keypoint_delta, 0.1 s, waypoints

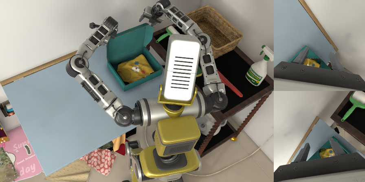R 138 1201 1309, -33 89 33, 93 36 -5, 66. L -90 1201 1169, -15 89 44, 36 -36 86, 68. Base. Camera 1460, 6 82 56, 100 -7 0

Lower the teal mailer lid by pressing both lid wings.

R501500495499500500499500501 L507500498 B500500500
